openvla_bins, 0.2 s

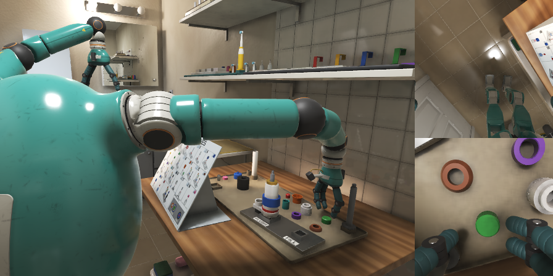R 401 235 875, -1 98 19, -17 -19 97, 46, tips 0 -34 146, 12 29 147, -12 29 147. L -438 -210 1077, -1 98 21, 98 5 -18, 126, tips 0 75 145, 12 -74 147, -12 -74 147. Base. Camera 463, 1 -98 -21

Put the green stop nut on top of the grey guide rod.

128 129 128 128 128 128 77 128 128 127 128 124 127 128 124 127 128 128 128 128 128 128 255 128 128 128 128 128 128 128 128 128 128 128 128
